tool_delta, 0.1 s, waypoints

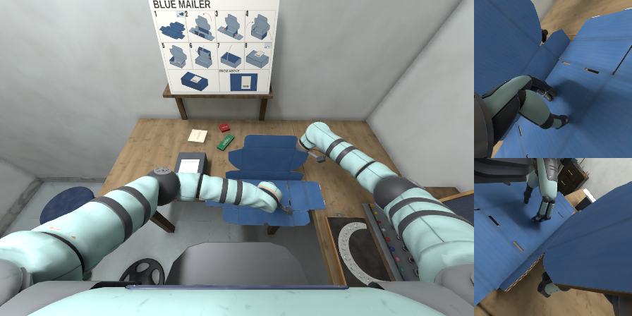R 216 620 395, 14 99 -6, -99 13 -7, 27, tips 13 12 91, 13 68 92, 5 36 62. L 126 644 275, 0 100 -7, -28 -7 -96, 42, tips 13 -13 104, 18 -68 105, 4 -67 105. Base. Head 0 52. Camera 661, 0 81 59, 100 0 0

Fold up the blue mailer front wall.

R500500500501500500502t500499500i500501500m501500501 L499501507498500499504t500498500i500501500m500492502 B500500500 E499500
